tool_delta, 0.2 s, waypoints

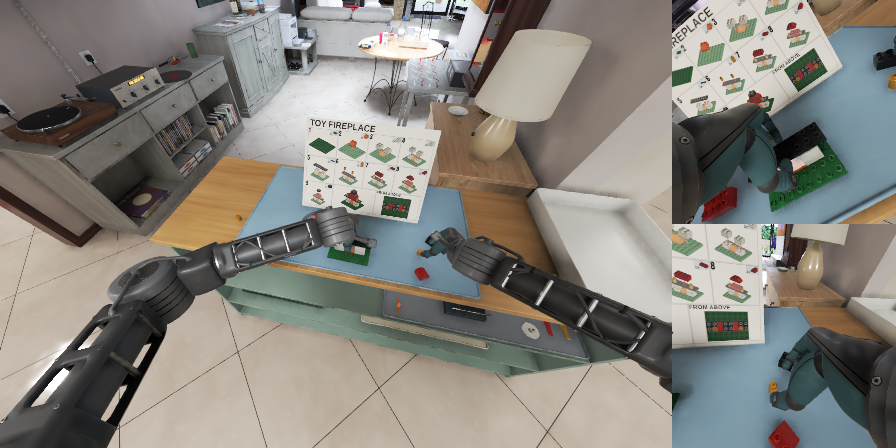R 273 559 360, -32 91 27, 65 0 76, 25, tips 15 19 124, 15 75 125, 6 44 74, -10 40 66. L 44 569 388, 4 100 -1, -23 0 -97, 16, tips 18 -26 107, 17 -68 107, 7 -45 63, -10 -42 56. Base. Camera 617, 0 78 63, 100 0 0

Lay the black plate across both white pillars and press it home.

R500500500500500500499t500500500i500500500m500500500r500500499 L500500499500500500505t500505501i500496500m500500500r500500500 B500500500
